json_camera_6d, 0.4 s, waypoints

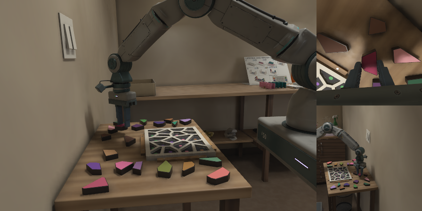R -131 67 900, 4 98 19, -73 -11 68, 32. Base. Camera 288, -3 -98 -20
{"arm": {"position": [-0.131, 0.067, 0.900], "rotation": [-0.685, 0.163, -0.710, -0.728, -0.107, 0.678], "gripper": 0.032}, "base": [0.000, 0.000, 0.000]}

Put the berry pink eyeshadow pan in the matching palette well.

{"arm": {"position": [-0.016, 0.044, 0.897], "rotation": [-0.918, 0.109, -0.381, -0.395, -0.166, 0.904], "gripper": 0.025}, "base": [0.000, 0.000, 0.000]}
